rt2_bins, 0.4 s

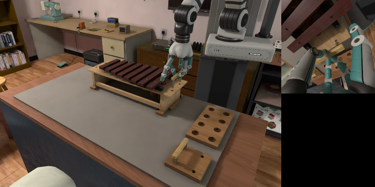R 442 -197 189, 2 -3 -100, 24 97 -2, 10, tips 0 -14 146, 89 -29 145, 7 11 145, -7 11 146, -90 -29 145. Base. Camera 1286 -54 571, -81 -31 -50, -36 93 0

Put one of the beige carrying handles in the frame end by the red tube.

0 128 128 123 127 127 128 239 128 128 128 128 128 128 129 128 128 127 128 128 128 128 128 128 128 128
